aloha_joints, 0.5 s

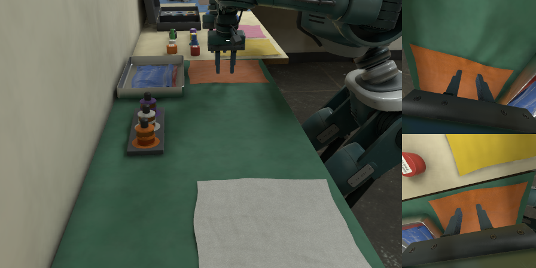R joints 72 80 -76 122 -87 82 -49, 359 -311 50, 1 18 -98, -100 0 -1, 33. L joints 99 1 -105 98 -84 64 6, 355 -109 41, 1 -17 -99, 100 1 1, 33. Torso joints 266. Base. Camera 478 1162 449, -3 -89 -45, -100 4 -1
[1.732, 0.019, -1.836, 1.714, -1.470, 1.125, 0.100, 0.30, 1.260, 1.398, -1.328, 2.128, -1.518, 1.424, -0.860, 0.30, 0.266, 0.000, 0.000, 0.000]

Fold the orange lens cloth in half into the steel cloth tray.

[1.705, 0.011, -1.862, 1.721, -1.502, 1.099, 0.121, 0.30, 1.199, 1.429, -1.363, 2.158, -1.564, 1.354, -0.863, 0.30, 0.266, 0.000, 0.000, 0.000]
